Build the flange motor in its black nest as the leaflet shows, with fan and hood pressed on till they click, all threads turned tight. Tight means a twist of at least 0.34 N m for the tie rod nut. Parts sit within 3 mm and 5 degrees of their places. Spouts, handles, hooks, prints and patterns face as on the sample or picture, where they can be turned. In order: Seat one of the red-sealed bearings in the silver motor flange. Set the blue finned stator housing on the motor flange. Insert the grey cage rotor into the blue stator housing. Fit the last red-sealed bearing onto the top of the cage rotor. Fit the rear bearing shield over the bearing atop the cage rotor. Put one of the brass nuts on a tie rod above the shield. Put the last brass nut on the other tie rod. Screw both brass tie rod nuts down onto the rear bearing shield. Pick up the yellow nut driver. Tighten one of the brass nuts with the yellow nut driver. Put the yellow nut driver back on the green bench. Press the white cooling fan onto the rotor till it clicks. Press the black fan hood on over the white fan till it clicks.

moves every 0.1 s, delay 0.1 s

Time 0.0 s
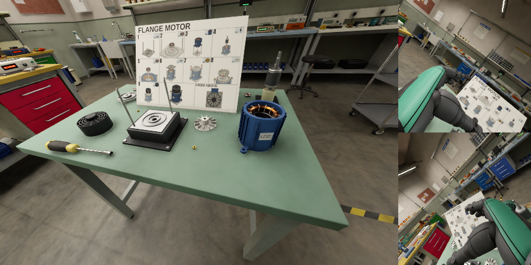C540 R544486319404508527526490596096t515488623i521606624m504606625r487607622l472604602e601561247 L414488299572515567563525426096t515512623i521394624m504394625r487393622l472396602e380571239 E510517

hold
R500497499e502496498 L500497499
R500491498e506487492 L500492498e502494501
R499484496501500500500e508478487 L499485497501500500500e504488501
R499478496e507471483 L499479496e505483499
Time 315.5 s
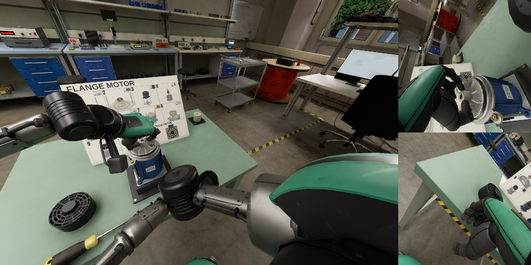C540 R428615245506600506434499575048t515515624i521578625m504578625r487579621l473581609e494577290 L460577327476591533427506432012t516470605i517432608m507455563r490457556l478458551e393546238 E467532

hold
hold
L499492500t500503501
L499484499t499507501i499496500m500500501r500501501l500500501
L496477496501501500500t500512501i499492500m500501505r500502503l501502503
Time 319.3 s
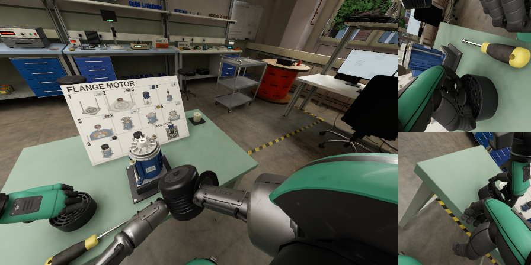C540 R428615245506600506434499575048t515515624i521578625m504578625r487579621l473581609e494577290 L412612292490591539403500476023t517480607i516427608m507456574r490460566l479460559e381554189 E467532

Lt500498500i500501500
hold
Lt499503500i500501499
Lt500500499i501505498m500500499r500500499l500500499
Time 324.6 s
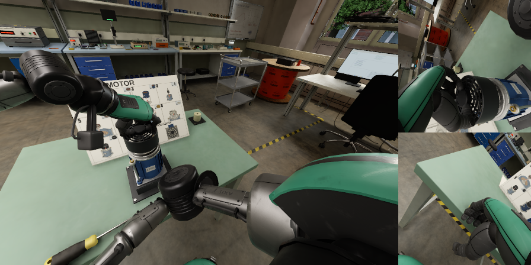C540 R428615245506600506434499575048t515515624i521578625m504578625r487579621l473581609e494577290 L460566328478591535415500447018t516477607i517432608m507455563r490457555l478458551e393536240 E467532

L500510499501501501500
L500508500
L501507500
L500507499
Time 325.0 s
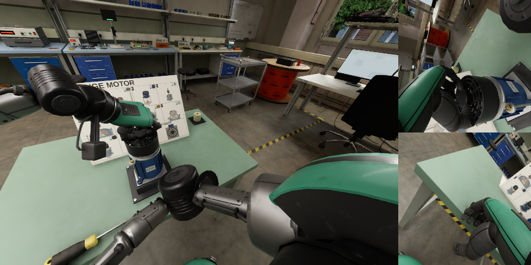C540 R428615245506600506434499575048t515515624i521578625m504578625r487579621l473581609e494577290 L460570328477590536415499448018t516477607i517432608m507455563r490457555l478458551e393538239 E467532

L500508499
L500508500
L500511500
hold
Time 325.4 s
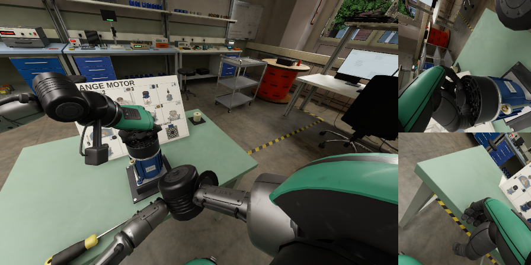C540 R428615245506600506434499575048t515515624i521578625m504578625r487579621l473581609e494577290 L460572328477590537415500448018t514476606i517431607m507455563r490457555l478458551e392539239 E467532

Lt502496499i501508498
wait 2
L499509501
L499511501
L499513501
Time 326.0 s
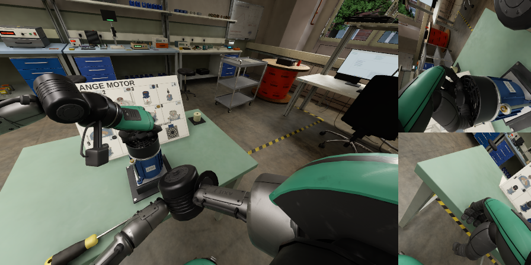C540 R428615245506600506434499575048t515515624i521578625m504578625r487579621l473581609e494577290 L460573328477590537415500448018t514476606i517431607m507455563r490457555l478458551e392539239 E467532

L499514501t503496499
L499516501
L499517501
L499520501
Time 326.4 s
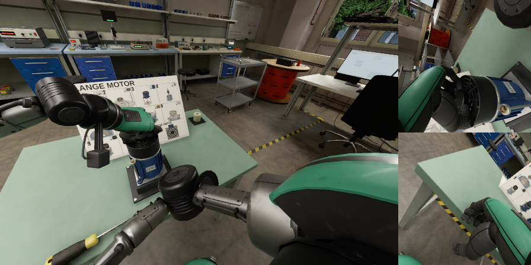C539 R428615245506600506434499575048t515515624i521578625m504578625r487579621l473581609e494577291 L460573328478590538415501448018t514477606i517431606m507455563r490457555l478458551e392540239 E467532

L499522501
L499523501
L499501503499500500500
L499500502498500501500
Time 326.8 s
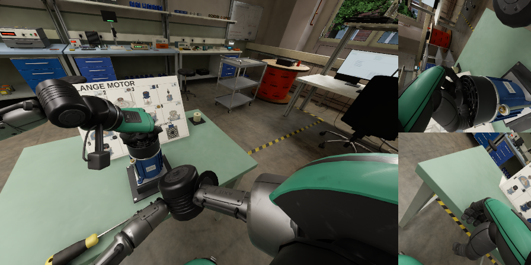C539 R428615245506600507434499575048t515515624i521578625m504578625r487579621l473581609e494577291 L460574328478590538415502448018t513476605i517431606m507455563r490457555l478458551e392541239 E467532

hold
hold
Lt502495498i501507498
hold
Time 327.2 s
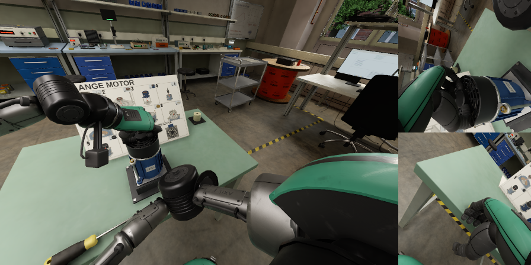C540 R428615245506600506434499575048t515515624i521578625m504578625r487579621l473581609e494576290 L460573327477590537414500448018t515477607i517432607m507455563r490457555l478458551e392540239 E467532

L499502501498499500500
L499501500
L499500500
L499499500
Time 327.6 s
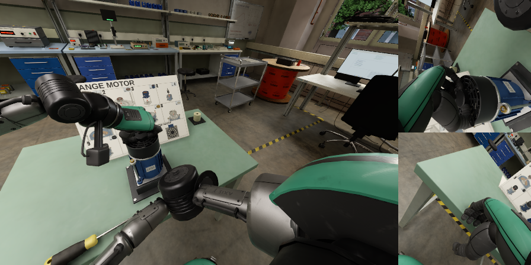C540 R428615245506600506434499575048t515515624i521578625m504578625r487579621l473581609e494576290 L460573327477590536415499448018t515477607i517432607m507455563r490457555l478458551e393540239 E467532

hold
L499499500500500500500
hold
Lt500495498
hold
Lt500497498i501505498
Lt500499500i500501500
Lt500501500i500499500
Lt500502500i500498500
Lt500503500i500498500
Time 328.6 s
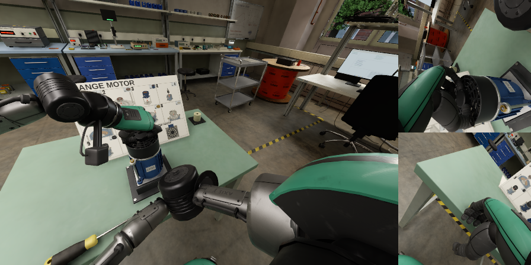C540 R428615245506600506434499575048t515515624i521578625m504578625r487579621l473581609e494577290 L460572327477590536415499448019t515477607i518431608m507455563r490457555l478458551e393540239 E467532

Li500498500
Li499498500
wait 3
Li500499500
hold
hold
L501501500
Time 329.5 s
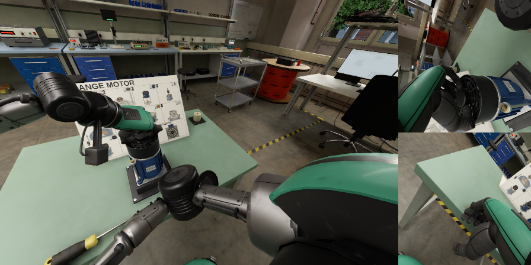C540 R428615245506600506434499575048t515515624i521578625m504578625r487579621l473581609e494577290 L460573327477591536415499448023t515480607i517428607m507455563r490457555l478458551e393540239 E467532

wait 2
L500494500
L499486500
L497479498500499500500m500501503r500502502l500501502
L493478494500498500500t501499499m500501507r500501503l500501503
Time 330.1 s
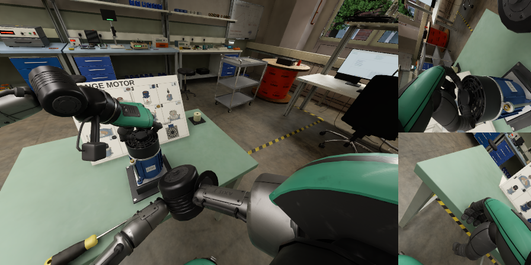C540 R428615245506600506434499575048t515515624i521578625m504578625r487579621l473581609e494576290 L460568327477591536415499447023t515480607i517428607m507455564r490457556l478458551e393538239 E467532

L482485484499495499500m500502507r500502507l501502506
L471494474499492499500m500500506l500501503e482496470
L464501469498490499500m500500505r500501503l500501502e478499460
L463504468498490498500r500500502l500500502e481501459
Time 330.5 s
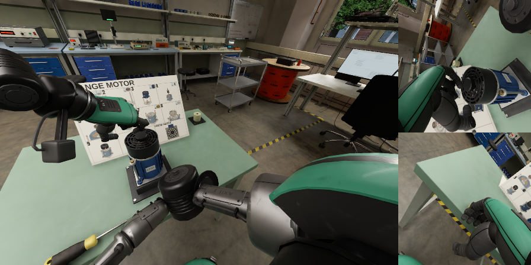C540 R428615245506600506434499575048t515515624i521578625m504578625r487579621l473581609e494577290 L449564318475591532421499439022t516479606i517427607m507457572r490459562l478460556e386536228 E467532

L463506468498490498500r500500502
L464506468498490499500
L466506470498491499500r500500502l500500502
L470505474498492499500r500500502
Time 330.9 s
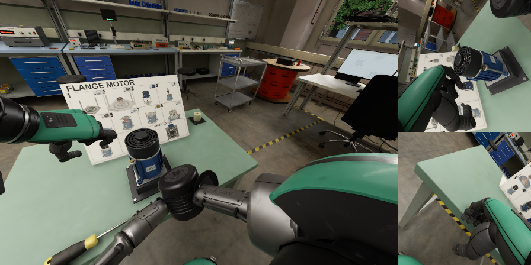C540 R428615245506600506434499575048t515515624i521578625m504578625r487579621l473581609e494576290 L433567304473593526430500428021t516479606i517427607m507457574r490459564l478460558e380537209 E467532

L477504481498493499500
L486502488l501501501
L494501494499498500500
L498500498
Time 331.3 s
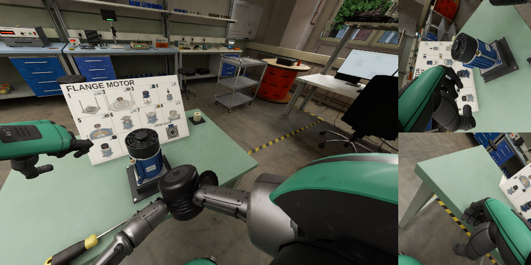C540 R428615245506600506434499575048t515515624i521578625m504578625r487579621l473581609e494576290 L426568298472593523435500424021t516479606i517427607m507457574r490460566l479461560e379538200 E467532

hold
hold
hold
hold
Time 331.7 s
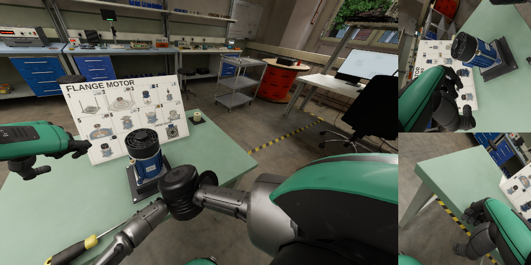C540 R428615245506600506434499575048t515515624i521578625m504578625r487579621l473581609e494576290 L426568298472593523435499424021t516479606i517427607m507457574r490460566l479461560e379538200 E467532

hold
hold
hold
hold
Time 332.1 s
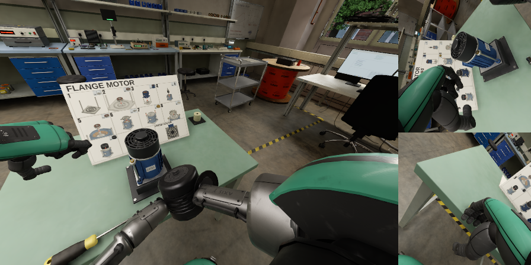C540 R428615245506600506434499575048t515515624i521578625m504578625r487579621l473581609e494576290 L426568298472593523435499424021t516479606i517427607m507457574r490460566l479461560e379538200 E467532

done
